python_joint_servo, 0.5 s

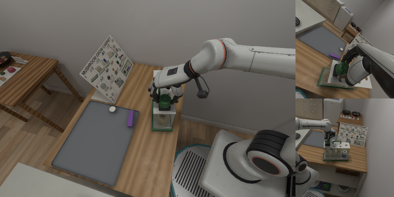R joints 12 -21 132 15 46 -56, 480 -9 278, -1 0 -100, 96 27 -1, 47, tips 22 30 176, 34 98 178, 9 100 177, -14 57 89, -30 56 80. Torso joints 573. Base. Camera 341 312 791, 34 -46 -82, -83 -55 -4
arm.servo_j([0.216, -0.371, 2.301, 0.256, 0.796, -0.982])
arm.gripper.move(0.047)
arm.move_thumb(0.022, 0.030, 0.176)
arm.move_index(0.034, 0.098, 0.178)
arm.move_middle(0.009, 0.100, 0.177)
arm.move_ring(-0.014, 0.057, 0.089)
arm.move_little(-0.030, 0.056, 0.080)
torso.move(0.573)
base.move(0.000, 0.000, 0.000)

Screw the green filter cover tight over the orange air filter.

arm.servo_j([0.056, -0.431, 2.352, -0.239, 0.671, -0.081])
arm.gripper.move(0.033)
arm.move_thumb(0.024, 0.055, 0.171)
arm.move_index(0.033, 0.085, 0.175)
arm.move_middle(0.009, 0.087, 0.174)
arm.move_ring(-0.014, 0.058, 0.082)
arm.move_little(-0.030, 0.058, 0.074)
